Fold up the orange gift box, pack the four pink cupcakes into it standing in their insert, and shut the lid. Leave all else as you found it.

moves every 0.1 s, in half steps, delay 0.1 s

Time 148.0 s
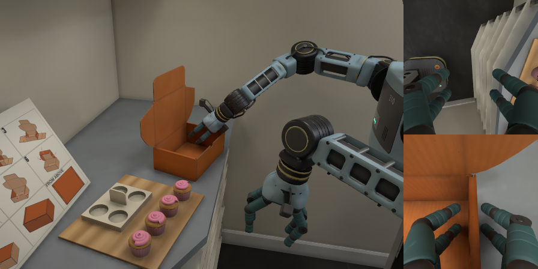C526 R500637531442575531545498589028t518478631i519522631m481522631r481478631e593565549 L538614384484599505405483525064t519540631i519460631m481460631r481539631e601569328

R503508503t500505500i500495500m500496500r500505500
R503510503t500505500i500494500m500496500r500505500
R501510502t500505500i500495500m500496500r500505500
Rt500505500i500494500m500496500r500505500
Rt500505500i500494500m500496500r500505500
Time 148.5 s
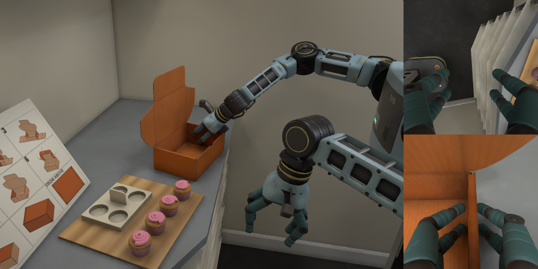C526 R500638531443576531545498589012t518486631i519514631m481517631r481485631e593565549 L538614384484599505405483525064t519540631i519460631m481460631r481539631e601569328

Rt500505500i500499500m500496500r500505500
Rt500501500m500496500r500505500
Rm500496500r500502500
Rt500503499i500494498m500498499r500503499
Rt500505498i500492497m500496498r500505498
R501508504
R501512504
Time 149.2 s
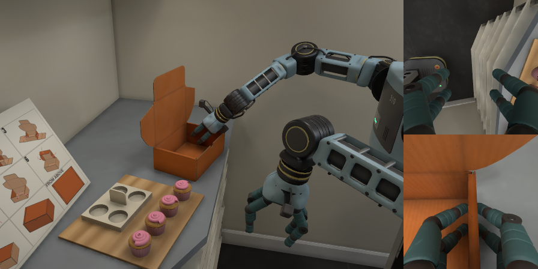C526 R500638531443576530545498589006t518490631i519512632m481512631r481490631e593566549 L538614384484599505405483525064t519540631i519460631m481460631r481539631e601569328

R501514504
R503516505
R503520505
R503522505
R503524505
R501526504
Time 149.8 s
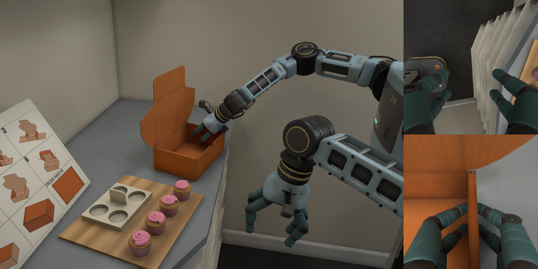C526 R500638531444577530545498589005t518491631i519512631m481512631r481490631e593566549 L538614383483599505405483525064t519540631i519460631m481460631r481539631e601569328

R501526506
R501526506
hold
hold
R501522504t500502499i500496499m500498499r500502499
Rt500499500i500499500m500499500r500499500
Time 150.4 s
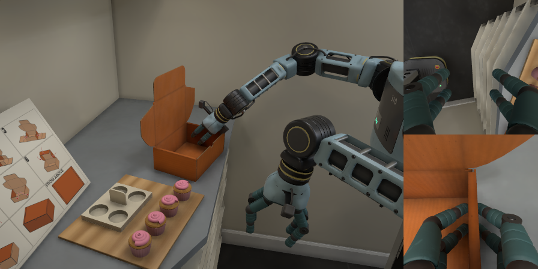C526 R500639531444577530545498589005t519491631i519512631m481513631r481490631e593566548 L539614383483598505405483525064t519540631i519460631m481460631r481539631e601569328

R501518504t500498500i500502500m500502500r500498500
R499514504t500496500i500504500m500504500r500496500
R499508504t500489500i500510499m500511500r500489500
R499502504t500486500i500512499m500513500r500486500
R499490506m500508500r500489500
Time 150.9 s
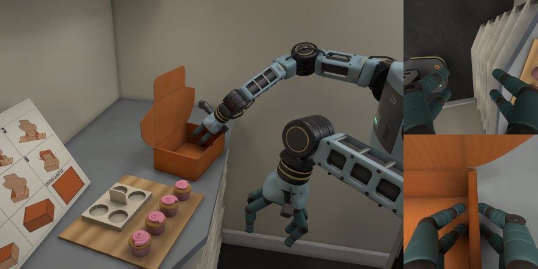C526 R500639531444578530545498589025t519480631i519521631m481522631r481480631e593566549 L538614384484599505405483525064t519540631i519460631m481460631r481539631e601569328

R499482506i500505500
R499482504i500501500
R500486502
hold
hold
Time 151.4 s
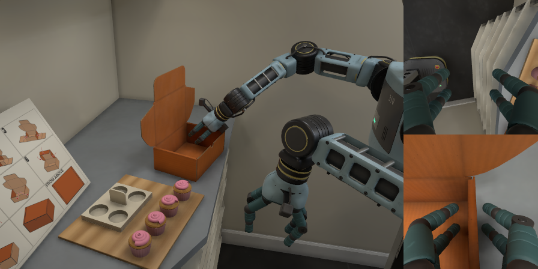C526 R500636532442576531545498589035t519474631i519525631m481525631r481475631e593565549 L538614384484599505405483525064t519540631i519460631m481460631r481539631e601569328

hold
hold
R506490499
R509478498
R514460495
R518444492
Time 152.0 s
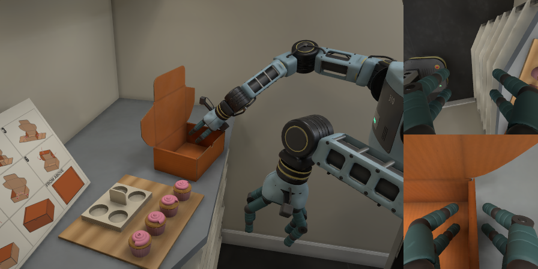C526 R500634531442575531545498589035t519474631i519525631m481525631r481474631e594564550 L538614384484599505405483525064t519540631i519460631m481460631r481539631e601569328

R523426489e516458510
R528418488t500501500r500501500
R532426487496504499500t500508498i500488497m500489497r500513497
R535440490490510500500t500504500i500497500m500497500r500504500
R540460497476522498500t500510497i500484495m500484495r500516495
